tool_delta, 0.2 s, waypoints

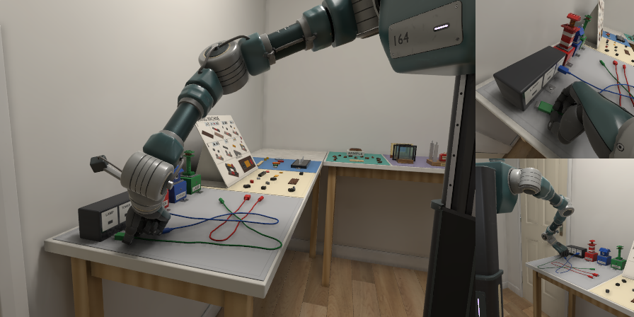R -231 286 636, -39 92 5, 13 0 99, 0, tips 18 37 105, 19 52 107, 7 44 65, -10 41 58, -21 40 53. Base. Camera 281, 0 15 99, 100 -1 0

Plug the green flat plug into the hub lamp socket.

R501500495499500502500t500506497i501494497m500501498r500501498l500501499 B500500500
